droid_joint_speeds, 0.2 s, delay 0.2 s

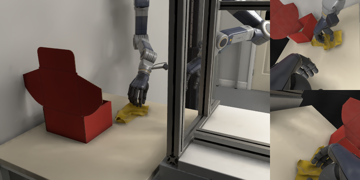R joints -39 -7 2 89 -28 -46 42, 411 -34 51, 10 1 -99, 99 12 10, 34, tips 15 22 124, 21 71 125, 4 72 126, -12 72 122, -28 74 109. L joints -76 -42 57 113 50 -54 -27, 345 173 143, 0 0 -100, -67 74 0, 39, tips 15 -20 124, 21 -74 125, 4 -74 125, -13 -75 122, -28 -76 109. Torso joints 742. Base. Camera 1452 559 549, -81 -49 -34, -51 86 -3

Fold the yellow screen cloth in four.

[0.01, 0.01, 0.00, -0.11, -0.05, 0.09, 0.06, 0.64, 0.000, 0.000, 0.000, 0.000, 0.000, 0.000, 0.000, 0.000, 0.000, 0.000, 0.000, 0.000, 0.000, 0.000, 0.000, 0.00, 0.00, 0.00, 0.00, 0.00, 0.00, 0.00, 0.59, 0.000, 0.000, 0.000, 0.000, 0.000, 0.000, 0.000, 0.000, 0.000, 0.000, 0.000, 0.000, 0.000, 0.000, 0.000, 0.000, 0.000, 0.000, 0.00]
